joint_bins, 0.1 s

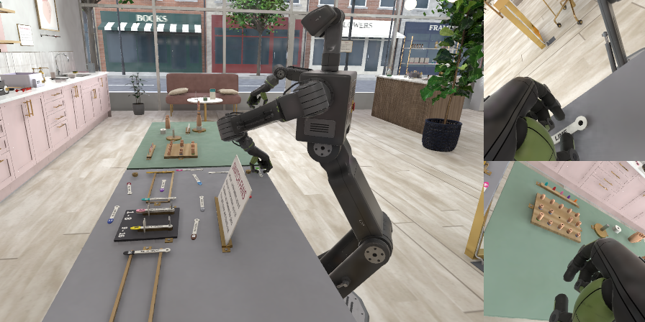R joints 88 88 -79 119 81 -63 22, 431 -369 267, 1 0 -100, 98 20 1, 8, tips 18 30 107, 18 63 108, 6 43 74, -10 41 66, -21 39 60. L joints 67 -3 -101 70 110 -67 -87, 312 -124 6, -1 0 -100, 87 50 -1, 8, tips 17 -30 107, 18 -64 108, 7 -43 74, -10 -40 66, -21 -39 59. Torso joints 460. Base. Camera -158 1262 561, 36 -88 -32, -92 -39 2

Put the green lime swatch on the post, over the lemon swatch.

128 128 128 128 128 128 128 21 128 128 128 128 128 128 128 128 128 128 128 128 128 128 128 125 128 130 126 125 126 127 22 128 128 128 128 128 128 128 128 128 128 128 128 128 128 128 128 128 128 128
